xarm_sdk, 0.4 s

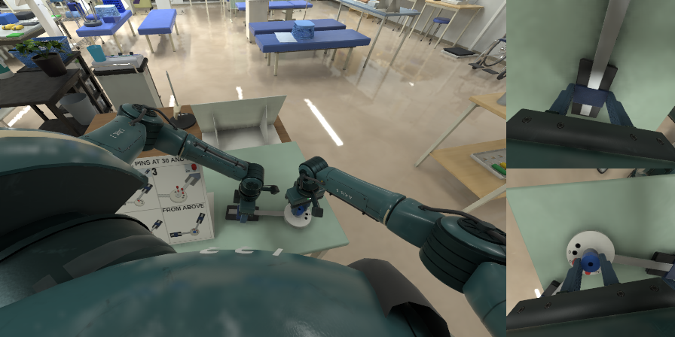R 464 77 53, 0 0 -100, -79 61 0, 31. L 370 247 20, -8 14 -99, -87 -49 0, 57. Base. Head 31 49. Camera 96 41 647, 56 34 -75, 52 -85 0
right.set_servo_cartesian([463.5, 76.8, 53.4, -180.0, 0.0, -127.8])
right.set_gripper_position(239)
left.set_servo_cartesian([370.2, 247.1, 19.9, -179.8, 9.2, -60.8])
left.set_gripper_position(439)
base.move(0.0, 0.0, 0.0)
head.move(31.4, 48.7)

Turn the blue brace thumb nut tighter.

right.set_servo_cartesian([463.7, 76.8, 53.1, -179.6, 0.0, -180.7])
right.set_gripper_position(170)
left.set_servo_cartesian([369.4, 246.7, 19.8, -179.9, 9.2, -60.3])
left.set_gripper_position(370)
base.move(-0.1, 0.1, 0.0)
head.move(31.3, 48.6)
